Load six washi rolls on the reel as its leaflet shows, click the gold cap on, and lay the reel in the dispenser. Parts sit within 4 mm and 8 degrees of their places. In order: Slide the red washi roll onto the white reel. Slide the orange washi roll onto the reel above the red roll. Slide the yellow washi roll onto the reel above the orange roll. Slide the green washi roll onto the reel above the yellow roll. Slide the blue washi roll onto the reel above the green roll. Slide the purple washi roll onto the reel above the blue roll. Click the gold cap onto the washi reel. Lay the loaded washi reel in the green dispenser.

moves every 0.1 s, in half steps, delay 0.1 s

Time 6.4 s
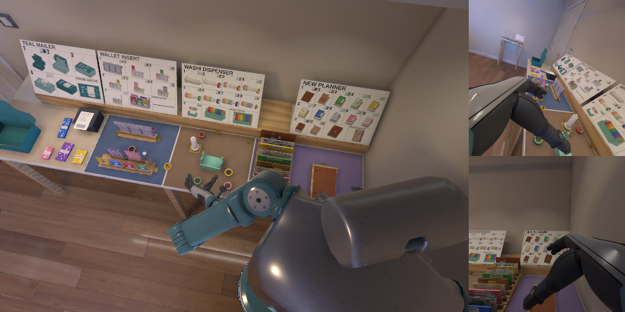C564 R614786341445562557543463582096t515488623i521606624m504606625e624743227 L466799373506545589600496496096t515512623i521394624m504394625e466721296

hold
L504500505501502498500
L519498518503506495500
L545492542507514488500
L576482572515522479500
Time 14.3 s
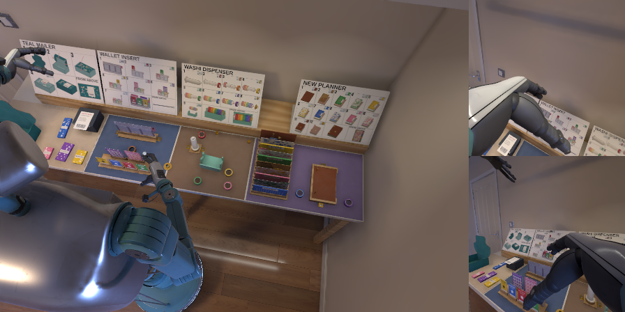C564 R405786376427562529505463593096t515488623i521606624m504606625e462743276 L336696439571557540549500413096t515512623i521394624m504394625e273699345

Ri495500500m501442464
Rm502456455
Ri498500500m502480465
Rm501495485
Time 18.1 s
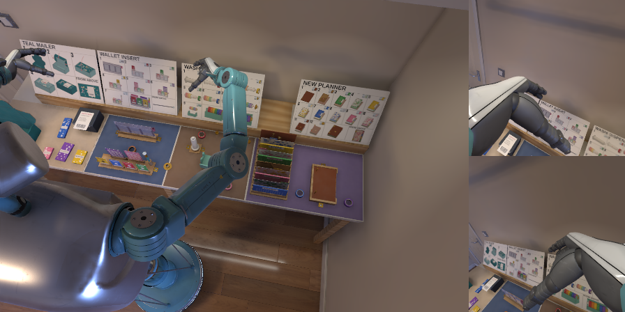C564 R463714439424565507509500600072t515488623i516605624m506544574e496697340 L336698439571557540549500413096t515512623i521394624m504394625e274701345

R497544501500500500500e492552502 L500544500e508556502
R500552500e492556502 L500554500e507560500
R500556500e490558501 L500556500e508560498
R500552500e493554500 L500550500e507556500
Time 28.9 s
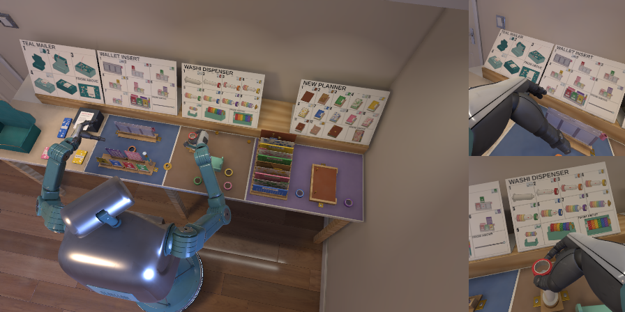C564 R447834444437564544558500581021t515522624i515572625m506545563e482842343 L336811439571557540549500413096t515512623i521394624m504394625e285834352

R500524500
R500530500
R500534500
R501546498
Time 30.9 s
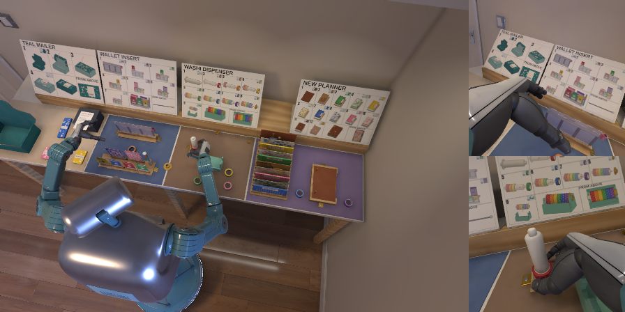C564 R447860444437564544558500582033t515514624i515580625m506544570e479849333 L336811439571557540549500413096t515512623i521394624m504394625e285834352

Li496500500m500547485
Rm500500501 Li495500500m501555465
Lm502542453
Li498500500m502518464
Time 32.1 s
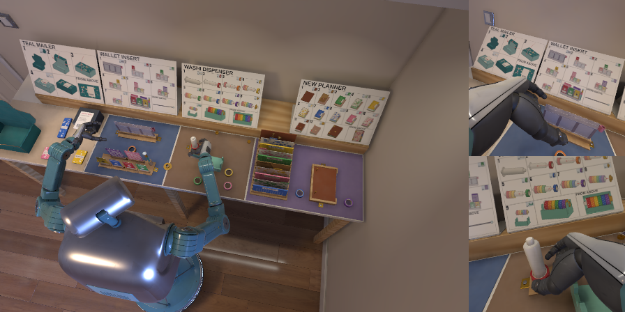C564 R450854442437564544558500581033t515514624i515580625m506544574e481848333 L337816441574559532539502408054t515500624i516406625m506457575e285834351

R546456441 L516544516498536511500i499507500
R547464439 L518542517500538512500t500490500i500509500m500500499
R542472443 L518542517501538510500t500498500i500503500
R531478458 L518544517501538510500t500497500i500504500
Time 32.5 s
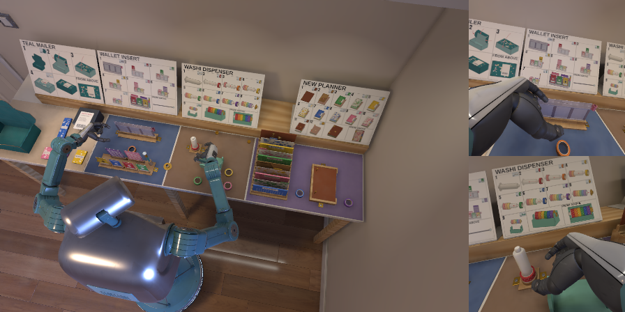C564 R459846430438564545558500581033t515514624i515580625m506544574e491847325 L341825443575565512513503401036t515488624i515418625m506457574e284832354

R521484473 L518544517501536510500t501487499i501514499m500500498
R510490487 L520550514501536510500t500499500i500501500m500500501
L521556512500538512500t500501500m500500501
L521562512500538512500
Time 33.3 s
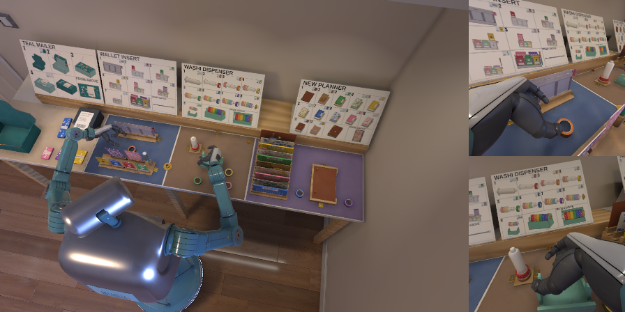C564 R463843425437564544558500581033t515514624i515580625m506544574e496845320 L349849447561574474459501409033t515486624i515420625m506457574e294830369

L510524503501518505500
L503510502
L502504501501502503500
hold
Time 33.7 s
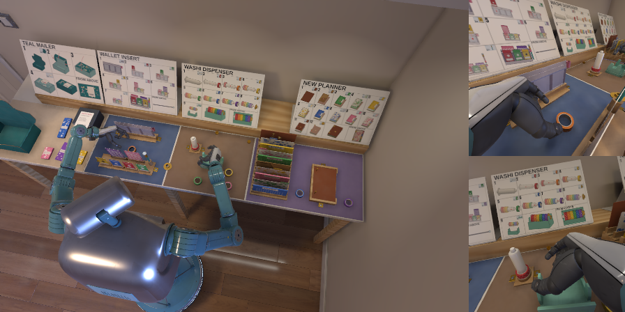C564 R463843425437564544558500582033t515514624i515580625m506544574e496845320 L350853447556576468450500414033t515486624i515420625m506457574e299829373

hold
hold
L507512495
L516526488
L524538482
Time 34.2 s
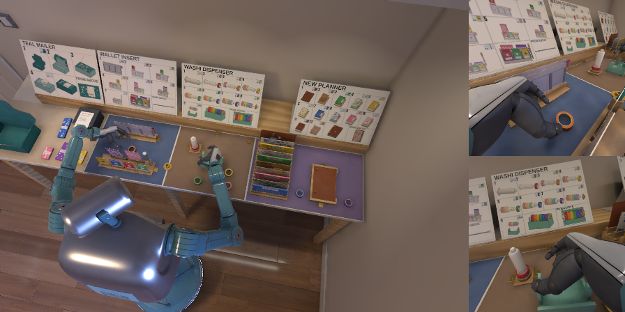C564 R463843425437564544558500582033t515514624i515580625m506544574e496845320 L351855447555577468450500414033t515486624i515420625m506457574e299830373

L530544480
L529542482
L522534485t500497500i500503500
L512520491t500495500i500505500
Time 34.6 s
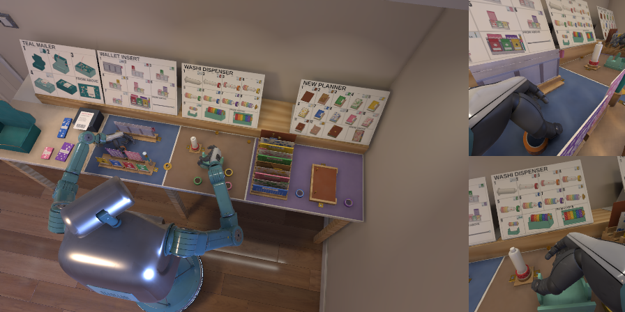C564 R463843425437564544558500582033t515514624i515580625m506544574e496845320 L357863443555577468450500414033t515486624i515420625m506457574e301835370

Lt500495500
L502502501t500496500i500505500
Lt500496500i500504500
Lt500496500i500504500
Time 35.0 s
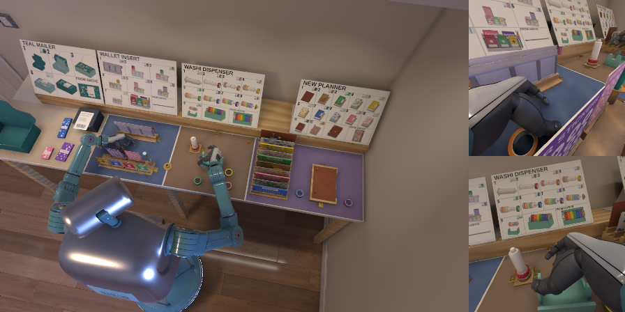C564 R463843425437564544558500582033t515514624i515580625m506544574e496845320 L358865442555577468450500414024t516481624i515426625m506457574e301836369

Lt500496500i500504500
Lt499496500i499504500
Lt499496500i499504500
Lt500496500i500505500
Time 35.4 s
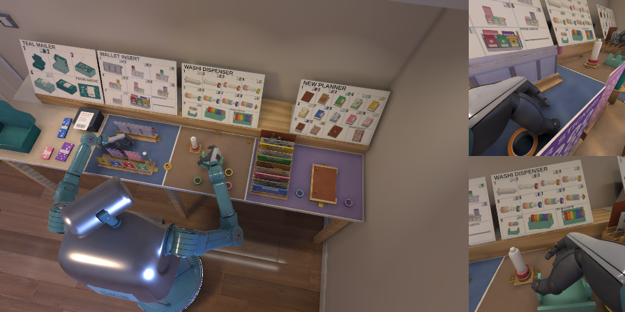C564 R463843425437564544558500582033t515514624i515580625m506544574e496845320 L358865442555577468450500414018t515477624i515431625m506457574e301836369

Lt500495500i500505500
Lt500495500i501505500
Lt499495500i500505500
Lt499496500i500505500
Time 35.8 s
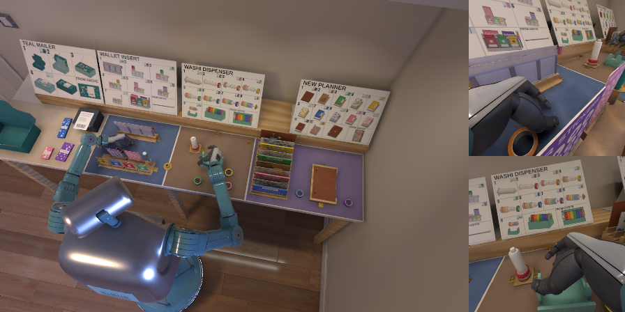C564 R463843425437564544558500582033t515514624i515580625m506544574e496845320 L358865442555577468450500414010t516471625i516436625m506457574e301836369

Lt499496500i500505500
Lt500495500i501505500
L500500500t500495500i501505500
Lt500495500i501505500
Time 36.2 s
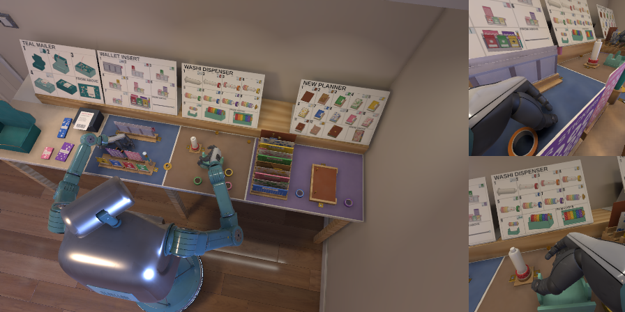C564 R463843425437564544558500582033t515514624i515580625m506544574e496845320 L358865442555577468450500414002t515466625i516442626m506457574e301836369

Lt500495500i501505500
L498498499t500501500i499500500
L490490501499496502500t500508500i499490500
L481478505499492506500t500514500i499484500
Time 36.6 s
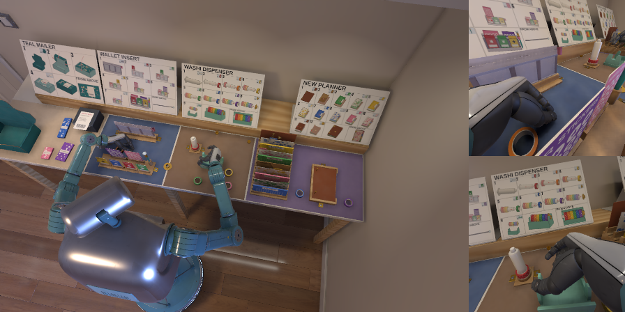C564 R463843425437564544558500582033t515514624i515580625m506544574e496845320 L358865442555577468450500413000t515463625i516446626m506457574e301836369

L475468507498486515500t500517500i499482500
L473464507498480520500t500517500i499482500
L476470505498474524500
L482476503497472526500
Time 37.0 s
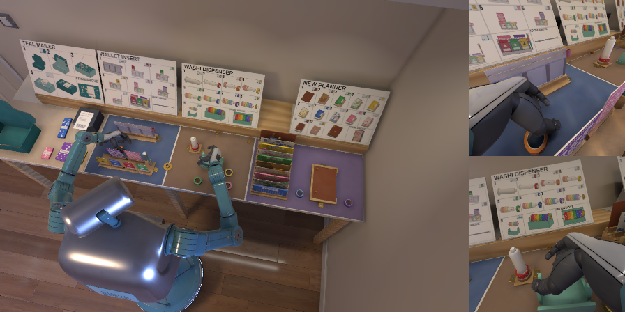C564 R463843425437564544558500582033t515514624i515580625m506544574e496845320 L352859444550582473461494408027t515482625i515424626m506456574e297833368

L487480502497472526500
L489484503497472526500
L492488502497472526500
L495490501496472528500
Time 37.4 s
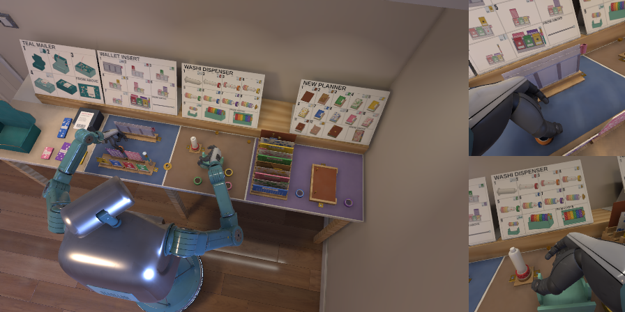C564 R463843425437564544558500582033t515514624i515580625m506544574e496845320 L349855445538590480483486403032t515486625i515420626m506456574e293830369

L497492501496472528500
L499492502497472526500
L500492500497472526500
L500494500497472526500
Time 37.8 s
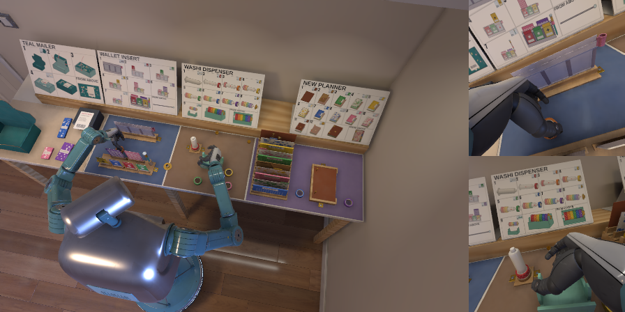C564 R463843425437564544558500582033t515514624i515580625m506544574e496845320 L348854445524596484506482402032t515486625i515420626m506456574e296827372

L500494500496472528500
L499494502496472528500
L499494502496474528500
L500496500497474526500
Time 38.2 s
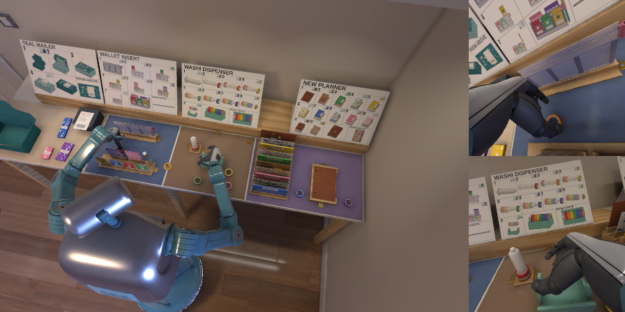C564 R463843425437564544558500582033t515514624i515580625m506544574e496845320 L347853445508598485530483406032t515486625i515420626m506456574e302826378

L502496501497472526500
L501496503496472528500
L501496503496472528500e540478530
L502496501497474526500e519444539
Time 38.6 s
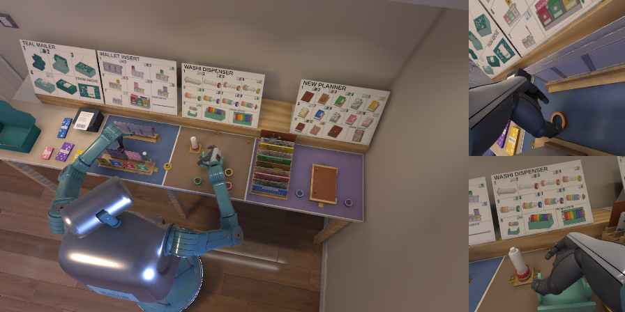C564 R463843425437564544558500582033t515514624i515580625m506544574e496845320 L346852445493598482550488415032t515486625i515420626m506456574e311824384

L502496501497474526500e506414545
L496496502498474524500e510406543
L496498502498480520500e518432529
L496498502497486512500e516454516
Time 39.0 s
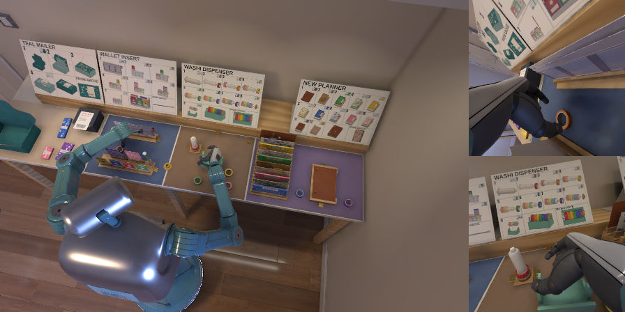C564 R463843425437564544558500581033t515514624i515580625m506544574e496845320 L346851446479595477567497426032t515486625i515420626m506456574e314809393

L497500501499494506500
hold
L500500500500500500500
hold
hold
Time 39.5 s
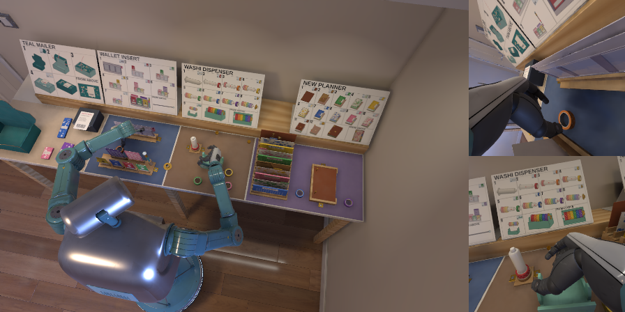C564 R463843425437564544558500582033t515514624i515580625m506544574e496845320 L345850446476594476570500429032t515486625i515420626m506456574e316803395

L497516494e493494500
L492532491e488498497
L486546488e487510495
R500500500 L487554486
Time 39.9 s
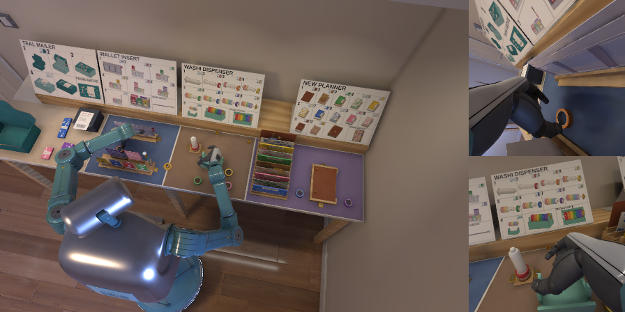C564 R463843425437564544558500582033t515514624i515580625m506544574e496845320 L344855445476594476570500429032t515486625i515420626m506456574e315803395

L487552486
L490542490t500495500i500503500
L494524494t500492500i500506500
L498510496
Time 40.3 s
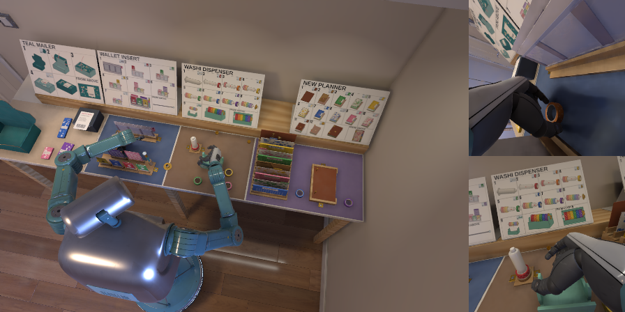C564 R463843425437564544558500582033t515514624i515580625m506544574e496845320 L342865442476594476570499429029t515484625i515422626m506456574e313807393

Lt500495500i500507500
Lt500497499i501505499
Lt500491498i501510498m500500498
Lt501485497i502515497m500500497
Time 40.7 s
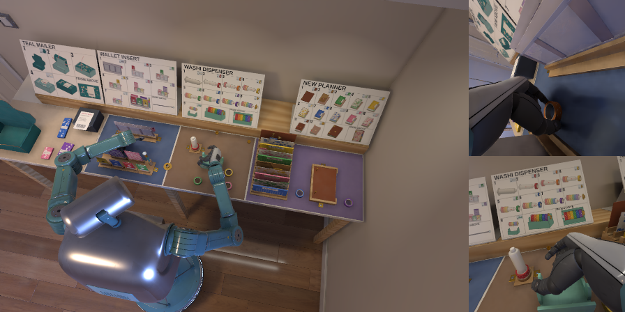C564 R463843425437564544558500582033t515514624i515580625m506544574e496845320 L342865442476594476570500429024t515480625i515426626m506457574e312808392

Lt502482496i502516496m500500497
L502496501500502500500t502482496i502517496m500500497
L504488500500506500500i502518496m500500497
L521476500500514500500t501482496m500500497
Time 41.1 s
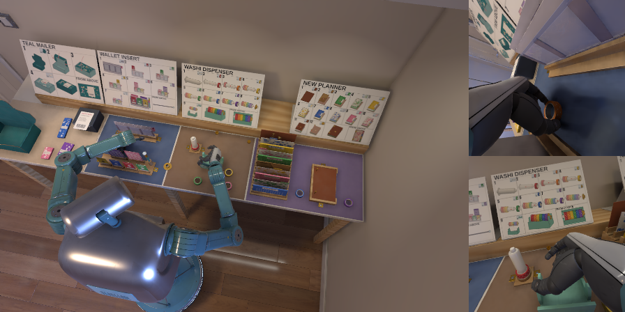C564 R463843425437564544558500582033t515514624i515580625m506544574e496845320 L342865442476594476569499428021t515478624i515428625m506456570e312808392

L546466501500524500500m500500497
L569460501500530500500
L584458498499534502500m500500497e539480516
L588460496500538500500e541476517
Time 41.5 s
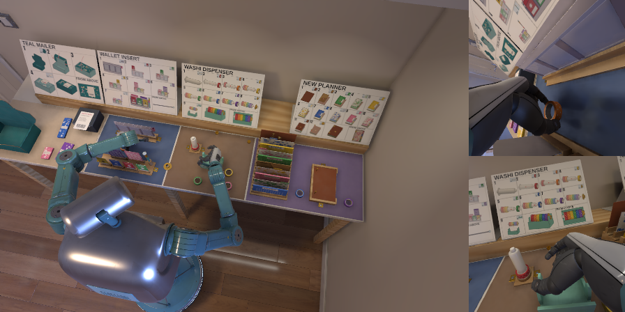C564 R463843425437564544558500582033t515514624i515580625m506544574e496845320 L352857442472594481556500417021t515478624i515428625m506456567e315805394

L586468495500538500500t502482496m500500497e540480514
L581480496500538500500e538486510
L579490495500538500500
L579502495500536500500m500499499
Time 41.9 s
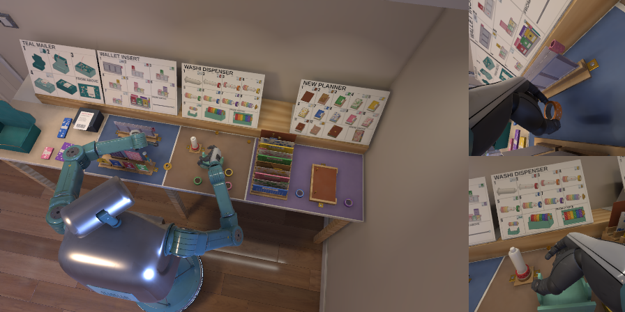C564 R463843425437564544558500582033t515514624i515580625m506544574e496845320 L370852442467594489531500405021t515478624i515428625m506456564e324801397

L581514496500536500500
L583526497500538500500
L586536499499538497500
L580542498499536497500t502481496e544512496
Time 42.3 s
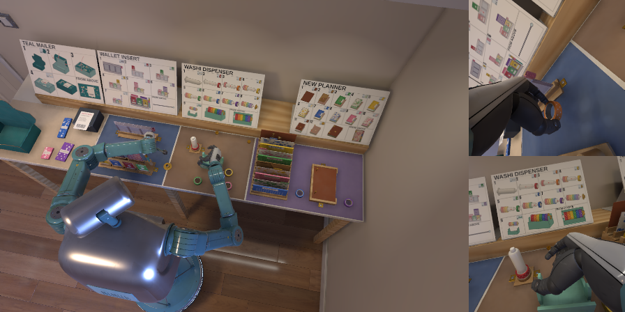C564 R463843425437564544558500582033t515514624i515580625m506544574e496845320 L387855441465594498504500400022t516478624i515428625m506455563e333802398

L565540499501532498500
L544532500501524498500
L521528500500514500500
L504522500500506500500t501491498i501509498
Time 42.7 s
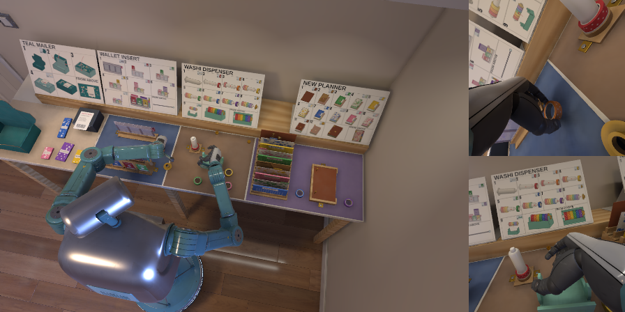C564 R463843425437564544558500582033t515514624i515580625m506544574e496845320 L399863441466594505484499401021t516478624i515427625m506455563e341805397

L500512500t499500500i500501500
L500504500t500501500i500499500
Lt500501500i500499500
Lt500501500i500498500
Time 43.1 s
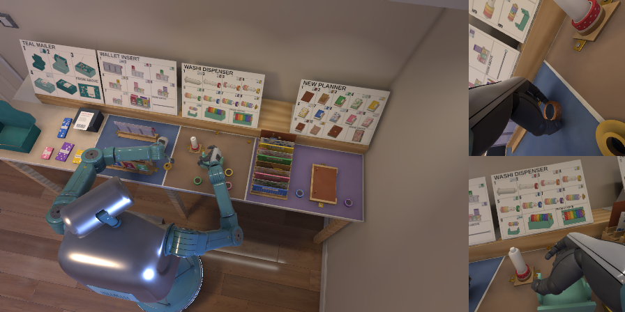C564 R463843425437564544558500582033t515514624i515580625m506544574e496845320 L399865441466594505483499402025t516480625i515425626m506455563e341806396

Lt500502500i500498500
Lt500507500i500494500m500501504
Lm500500506
Lt500504500i500497500m500500506
R497500501 L497498501m500500506
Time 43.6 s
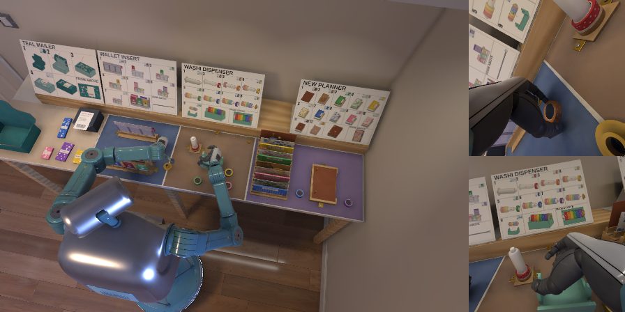C564 R463843425437564544558500582033t515514624i515580625m506544574e496845320 L399865441466594505483499402033t516486625i515420626m506456568e341806396

R484504504500496500500 L493488500m500501505
R464510507500492500500 L483474502
R435518509501488503500 L467456504m500500502
R413522510502486504500 L451442504
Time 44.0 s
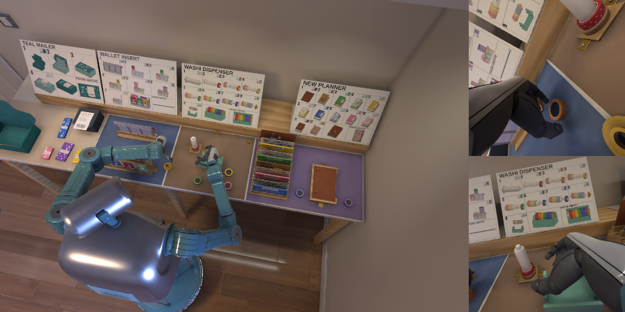C564 R458844426436564542555500584033t515514624i515580625m506544574e494845321 L397861442466594506483500402034t515487625i515419626m506457573e339805397

R398526513502482504500 L439432506e435460509
R393528517502478504500 L431428507
R393528526501478505500 L428428509
R397528535501478505500 L426430512
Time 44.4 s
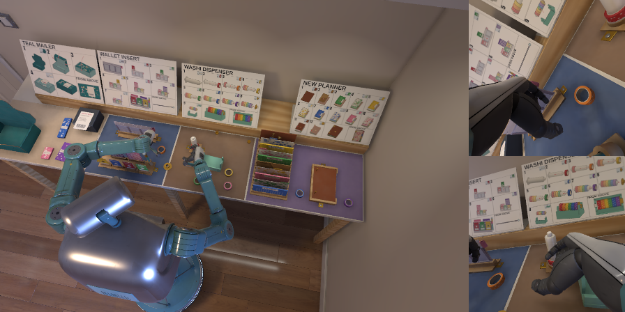C564 R436850429429561533543501590033t515514624i515580625m506544574e485849326 L384847443466594506482500402034t515487625i515420626m506456574e326798398

R401528540501480505500 L421438517
R410526540502482504500 L419446520
R429520531502486504500 L422450522e437470482
R454514520502490501500 L431456520e448470482
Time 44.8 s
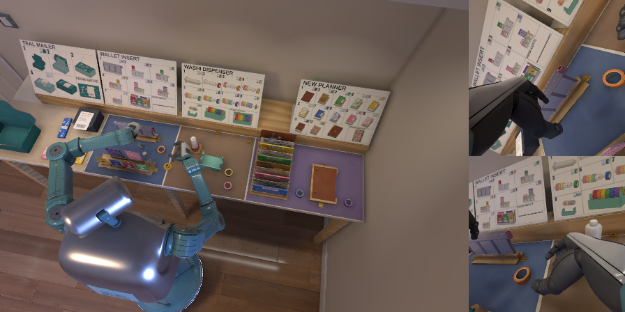C564 R416855436422559523529501596033t515514624i515580625m506544574e475849336 L367835446466594506482499402034t515487625i515420626m506456574e312792396

R478508510 L450464515
L466474510
R500502500499500502500 L484486504
hold
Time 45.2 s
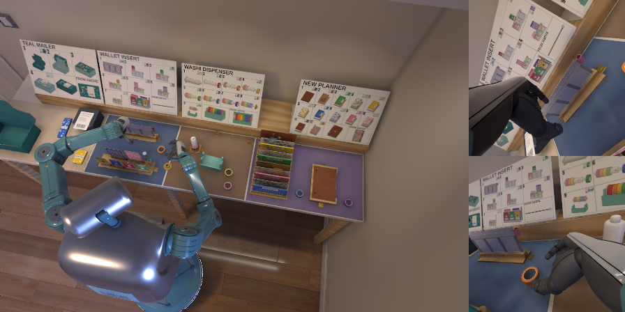C564 R411857438422558521526500596033t515514624i515580625m506544574e471848339 L357828449466594505482499402034t515487625i515420626m506456574e303787392

L500500500
hold
hold
R491508504e508496507
R478520510503500499500e505492515
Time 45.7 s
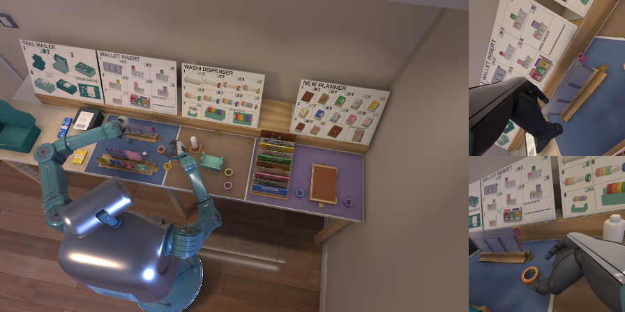C564 R411857438421558521526501596033t515514624i515580625m506544574e471848339 L357828449466594505483499402034t515487625i515420626m506456574e303787392

R466530515e488496514
R460534514e469500510
R462532510e465502508
R470524508t500503500i500497500e473502507
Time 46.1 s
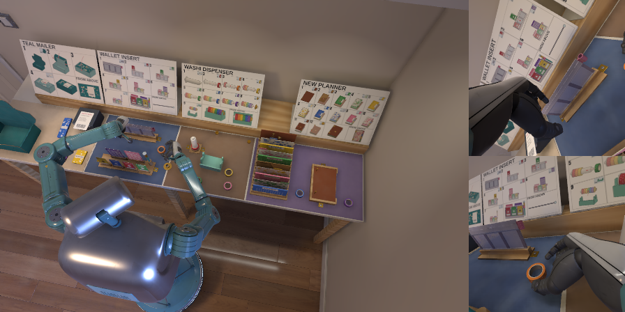C564 R404863441421558522526500597033t515514624i515580625m506544574e469847342 L357827449466594505483499402034t515487625i515420626m506456574e303787392

R481514505t500505500i500495500
R492506502i500495500
R497502501t500504500i500495500
Rt500504500i500495500
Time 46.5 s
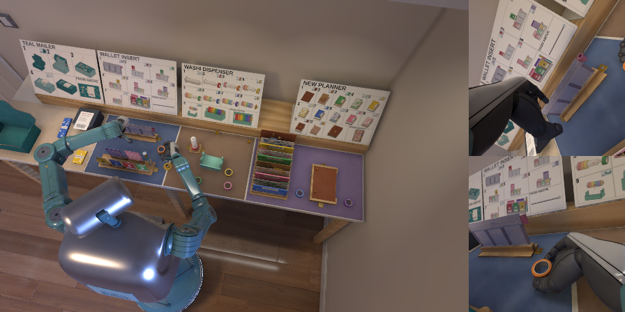C564 R401865442421558522526500596027t515518624i515575625m506544574e465848343 L357828449466594505483499402034t515487625i515420626m506456574e303787392

Ri500495500
Ri500497500
R500500500t501510498i501490498m500500498
R503494499t501517497i502484496m500500497
R504482500500502500500t501518496i502483495m500500497
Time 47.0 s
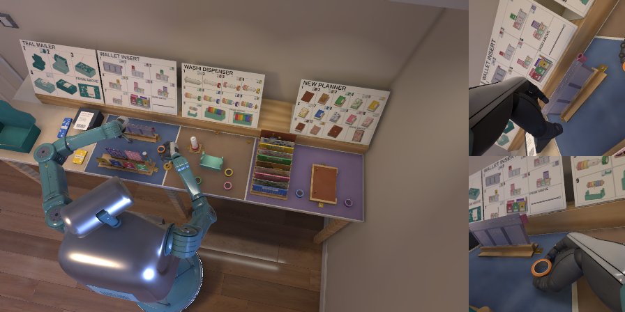C564 R401866442421558522526500596023t515520624i515572625m506544573e465848343 L357828449466594505483499402034t515487625i515420626m506456574e303787392

R518464501t501519496i502482496m500500497
R535446499500502500500m500500497e537486508
R555432502500504500500m500500497e552480509
R563422502499504502500m500500497
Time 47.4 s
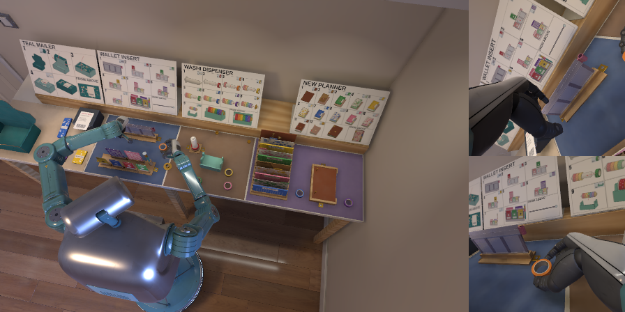C564 R406857442422558523528499596022t515521624i515571625m506544569e468846343 L357828449466594505483499402034t515487625i515420626m506456574e303787392

R570416503499504502500
R574418504t502518496m500500497
R583428504500504500500
R592442505500504500500m500500497
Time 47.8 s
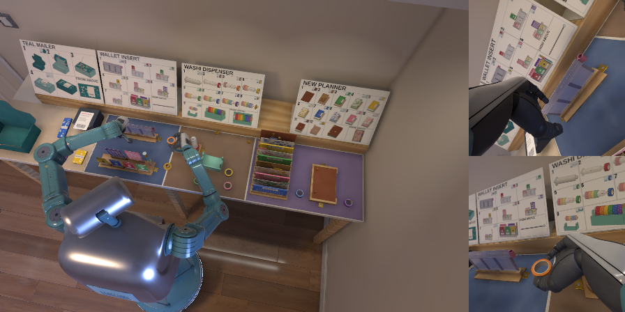C564 R421840443422557525530500595022t515521624i515571625m506544565e479841346 L357828449466594505483499402034t515487625i515420626m506456574e303787392

R595462507500504500500
R597480508500504500500
R587498506m500501499
R564506505500504500500
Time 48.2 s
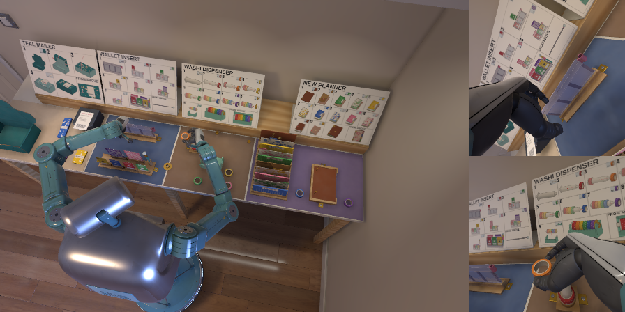C564 R441833444423557527534500594022t515521624i515571625m506544563e490836344 L357828449466594505483499402034t515487625i515420626m506456574e303787392

R537506503
R513504501
hold
hold
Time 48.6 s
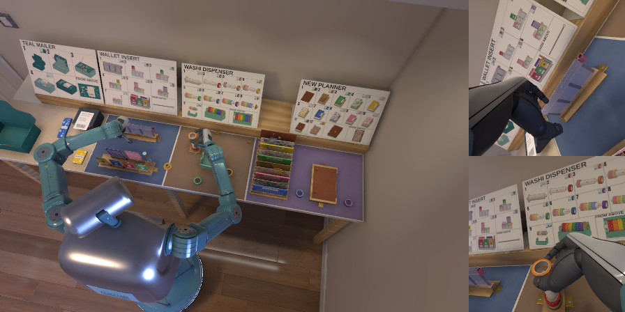C564 R448834445423557529535500594022t515521624i515571625m506545563e494835342 L357828449466594505483499402034t515487625i515420626m506456574e303787392

hold
R500514500
R500528500
R500538500
R499544502
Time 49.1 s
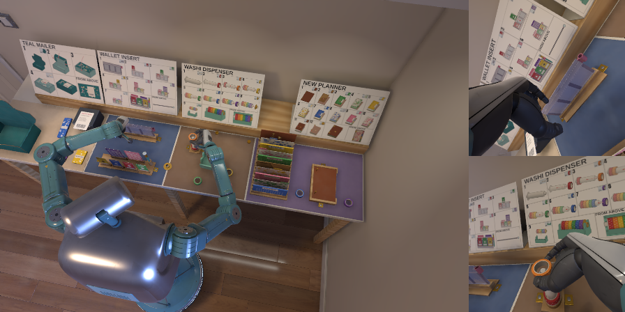C564 R448837445423557528535500594022t515521624i515571625m506545563e494836341 L357828449466594505483499402034t515487625i515420626m506456574e303787392

R500564500
R500576500
R500570500
R500552500t501514497i502486497e496508491
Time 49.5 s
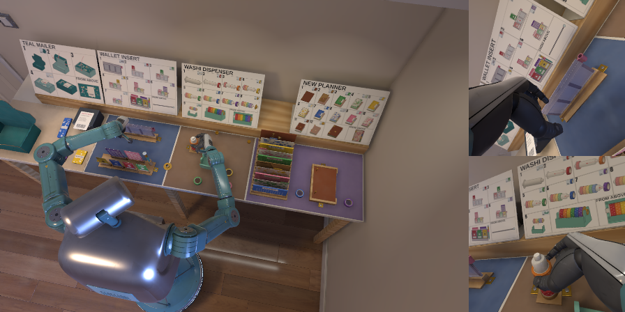C564 R448849445423557528535500594022t515521624i515572625m506545563e492839339 L357828449466594505483499402034t515487625i515420626m506456574e303787392

R501532498t500505499i500495499
R501514498t500499500i500501500
R500504500t500499500i500501500
Rt500499500i500501500
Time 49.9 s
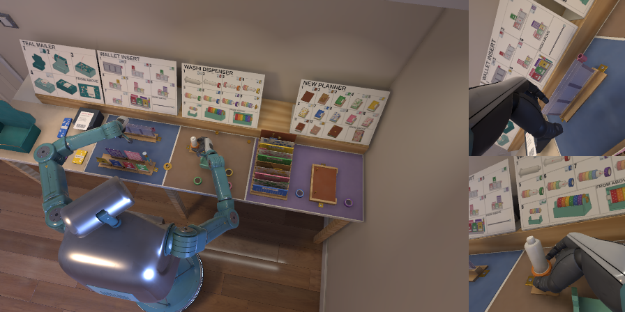C564 R448857445423557529535500594024t515519624i515573625m506545563e491840337 L357828449466594505483499402034t515487625i515420626m506456574e303787392

Rt500498500i500502500
Rt500495500i500506500m500500502
Rt500494500i500506500m500499506
Rt500497500m500498507
